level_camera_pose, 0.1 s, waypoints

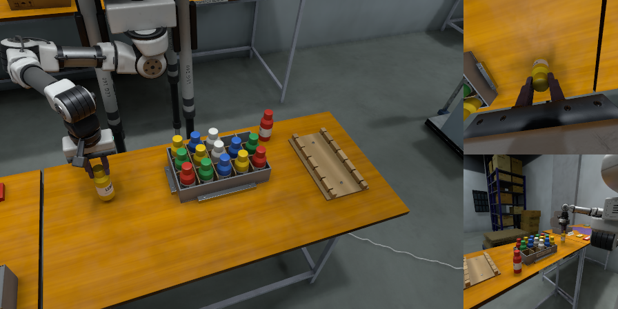R -303 708 572, 0 100 0, -94 0 -34, 28. Base. Camera 824, 5 73 68, 100 -6 0
R424677393500600500406500466028 B500500500

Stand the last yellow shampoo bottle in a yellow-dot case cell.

R425672394500600500406500466022 B499500500
